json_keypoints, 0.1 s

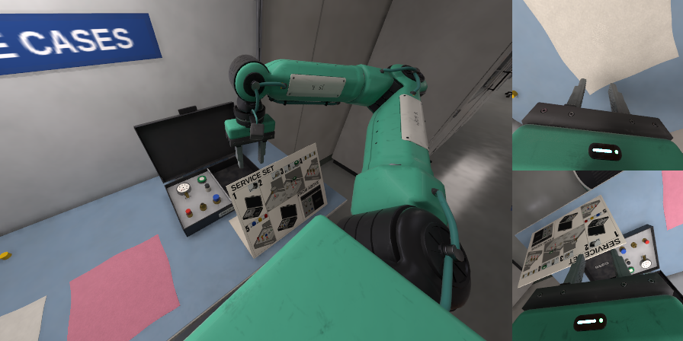R 405 -277 362, 0 0 -100, 34 94 0, 48. L 603 592 122, 1 1 -100, -68 73 0, 43. Base. Head -40 43. Camera 117 -52 667, 56 -47 -68, -64 -76 0
{"right": {"points": [405.4, -276.7, 481.7, 393.6, -308.7, 361.7, 416.6, -244.3, 361.7]}, "left": {"points": [602.2, 591.5, 242.0, 581.4, 615.1, 122.0, 624.4, 569.2, 122.0]}, "base": [0.0, 0.0, 0.000], "head": [-0.700, 0.751]}

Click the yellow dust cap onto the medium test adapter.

{"right": {"points": [405.6, -276.6, 481.7, 393.7, -308.6, 361.7, 416.7, -244.2, 361.7]}, "left": {"points": [602.2, 591.4, 241.9, 581.4, 615.2, 121.9, 624.4, 569.3, 121.9]}, "base": [11.8, 58.1, -0.115]}
